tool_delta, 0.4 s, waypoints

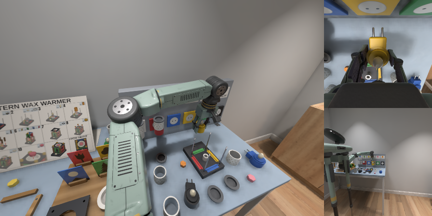R 209 390 459, -3 99 14, 96 -1 29, 50. Base. Camera 499, 0 51 86, 100 0 0

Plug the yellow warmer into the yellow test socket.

R502490497501500500491
